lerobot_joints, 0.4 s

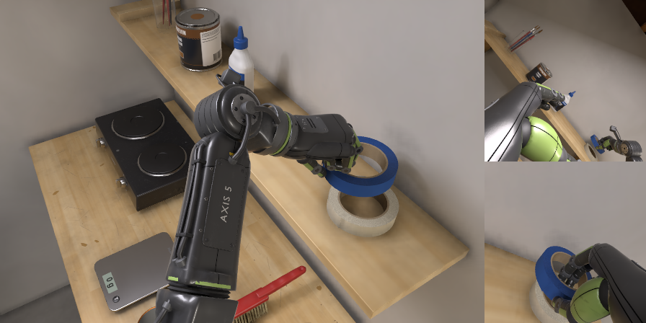R joints -9 135 33 67 81 -86 54, 446 -565 90, 22 -27 -94, 46 -82 34, 14, tips 15 31 124, 23 61 125, 6 59 125, -10 42 56, -22 41 51. L joints 90 36 -16 111 -96 67 -69, 369 84 181, -8 -99 9, -99 7 -8, 96, tips 15 12 123, 21 -106 124, 4 -106 125, -13 -107 122, -28 -104 102. Torso joints 448. Camera -29 -552 527, 70 19 -68, 25 -97 -1
{"right_j1.pos": -9.0, "right_j2.pos": 134.8, "right_j3.pos": 32.7, "right_j4.pos": 66.8, "right_j5.pos": 80.5, "right_j6.pos": -86.1, "right_j7.pos": 53.7, "right_grip.pos": 15, "right_thumb_x.pos": 15.3, "right_thumb_y.pos": 31.1, "right_thumb_z.pos": 123.7, "right_index_x.pos": 23.3, "right_index_y.pos": 61.4, "right_index_z.pos": 125.0, "right_middle_x.pos": 6.1, "right_middle_y.pos": 58.9, "right_middle_z.pos": 124.9, "right_ring_x.pos": -10.5, "right_ring_y.pos": 42.1, "right_ring_z.pos": 55.9, "right_little_x.pos": -21.9, "right_little_y.pos": 41.3, "right_little_z.pos": 51.0, "left_j1.pos": 89.7, "left_j2.pos": 35.6, "left_j3.pos": -16.4, "left_j4.pos": 110.8, "left_j5.pos": -95.8, "left_j6.pos": 66.9, "left_j7.pos": -69.4, "left_grip.pos": 100, "left_thumb_x.pos": 15.0, "left_thumb_y.pos": 12.0, "left_thumb_z.pos": 123.1, "left_index_x.pos": 21.1, "left_index_y.pos": -105.6, "left_index_z.pos": 124.2, "left_middle_x.pos": 4.0, "left_middle_y.pos": -106.2, "left_middle_z.pos": 125.3, "left_ring_x.pos": -12.6, "left_ring_y.pos": -106.9, "left_ring_z.pos": 121.5, "left_little_x.pos": -28.2, "left_little_y.pos": -104.4, "left_little_z.pos": 102.2, "t1.pos": 447.8}

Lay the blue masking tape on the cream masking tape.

{"right_j1.pos": -7.9, "right_j2.pos": 133.4, "right_j3.pos": 30.7, "right_j4.pos": 67.5, "right_j5.pos": 78.5, "right_j6.pos": -86.8, "right_j7.pos": 54.5, "right_grip.pos": 0, "right_thumb_x.pos": 17.6, "right_thumb_y.pos": 51.1, "right_thumb_z.pos": 116.9, "right_index_x.pos": 22.5, "right_index_y.pos": 52.0, "right_index_z.pos": 121.6, "right_middle_x.pos": 5.5, "right_middle_y.pos": 49.8, "right_middle_z.pos": 120.1, "right_ring_x.pos": -10.7, "right_ring_y.pos": 42.3, "right_ring_z.pos": 55.7, "right_little_x.pos": -21.5, "right_little_y.pos": 41.3, "right_little_z.pos": 50.9, "left_j1.pos": 89.7, "left_j2.pos": 35.6, "left_j3.pos": -16.4, "left_j4.pos": 110.7, "left_j5.pos": -95.8, "left_j6.pos": 66.9, "left_j7.pos": -69.4, "left_grip.pos": 100, "left_thumb_x.pos": 15.0, "left_thumb_y.pos": 11.9, "left_thumb_z.pos": 123.1, "left_index_x.pos": 21.1, "left_index_y.pos": -105.6, "left_index_z.pos": 124.2, "left_middle_x.pos": 4.0, "left_middle_y.pos": -106.2, "left_middle_z.pos": 125.3, "left_ring_x.pos": -12.6, "left_ring_y.pos": -106.9, "left_ring_z.pos": 121.5, "left_little_x.pos": -28.2, "left_little_y.pos": -104.4, "left_little_z.pos": 102.2, "t1.pos": 447.9}
